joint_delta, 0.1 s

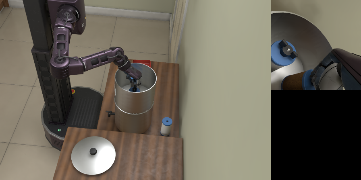R joints 72 84 -77 123 52 -66 42, 447 -354 211, 0 -21 -98, 100 0 0, 0, tips 18 37 68, 13 46 106, 5 36 62, -8 33 56, -19 32 50. Torso joints 662. Base. Camera 520 -1445 1368, -4 67 -74, 99 11 4

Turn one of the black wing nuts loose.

R490548499511515532477500t500500500i499502499m499500500r500500500l500500500 B500500500
